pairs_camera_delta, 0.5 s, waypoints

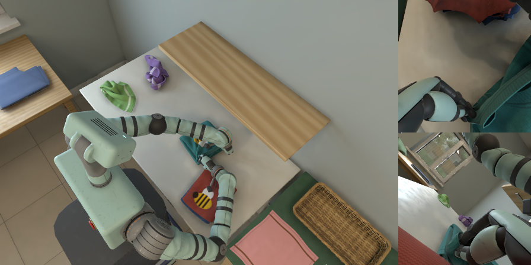R 6 140 1353, -36 0 93, -48 -86 -18, 0, tips 10 33 104, 18 39 104, 4 40 106. L 126 66 1399, -15 -19 97, -64 -73 -24, 0, tips 11 -47 102, 17 -36 103, 1 -44 106. Base. Camera 1276, 0 -51 -86

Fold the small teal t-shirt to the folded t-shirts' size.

R: position x=+0 y=-1 z=-2 rotation rx=-4.1 ry=+2.7 rz=-1.6 grip=+25 thumb thumb_x=+2 thumb_y=-12 thumb_z=+1 index index_x=+0 index_y=+19 index_z=+1 middle middle_x=+0 middle_y=+18 middle_z=+0 | L: position x=+0 y=-1 z=-2 rotation rx=-2.8 ry=+2.8 rz=+0.2 grip=+31 thumb thumb_x=+2 thumb_y=+31 thumb_z=+2 index index_x=+1 index_y=-21 index_z=+3 middle middle_x=+3 middle_y=-16 middle_z=-2 | base forward=+0 left=+0 turn_left=+0.0
